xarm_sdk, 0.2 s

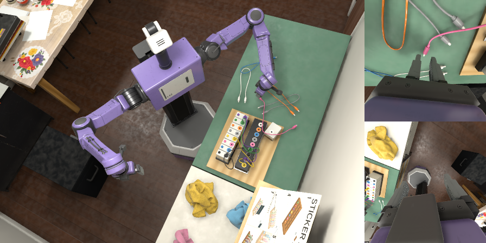R 441 -419 1209, 0 0 -100, -36 -93 0, 94. L 331 408 879, -15 -5 -99, 29 -96 0, 25. Base. Camera 901 -167 2490, -39 6 -92, 51 84 -17
right.set_servo_cartesian([441.4, -419.0, 1208.7, -180.0, 0.0, -21.1])
right.set_gripper_position(850)
left.set_servo_cartesian([330.6, 407.6, 878.8, 179.9, 9.2, 16.8])
left.set_gripper_position(222)
base.move(0.0, 0.0, 0.0)

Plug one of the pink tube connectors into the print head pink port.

right.set_servo_cartesian([441.4, -419.0, 1208.8, -179.9, 0.0, -21.1])
left.set_servo_cartesian([331.2, 407.8, 937.5, 179.9, 7.8, 16.8])
